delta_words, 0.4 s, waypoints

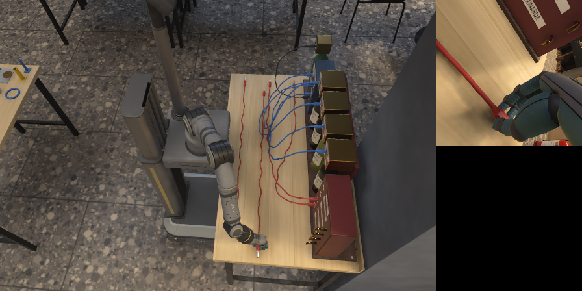R 93 1456 388, -2 99 -14, 100 1 -8, 9, tips 13 29 104, 19 50 106, 3 51 105. Base. Camera 1476, -5 85 52, 100 5 0

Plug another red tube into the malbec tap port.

R right 25 up 91 away 35 tipnear 5 ccw 27 tipleft 6 close 9t502520492i498485494m501493497 B500500500
